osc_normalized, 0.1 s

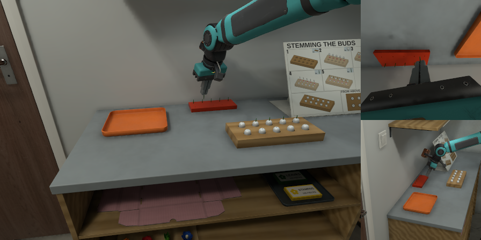R 804 -5 892, 41 -1 -91, 3 100 0, 1. Camera 107 411 1155, 82 -37 -43, -42 -91 -3

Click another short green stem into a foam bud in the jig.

[-0.158, -0.025, 0.024, 0.000, 0.000, 0.000, 0.99]
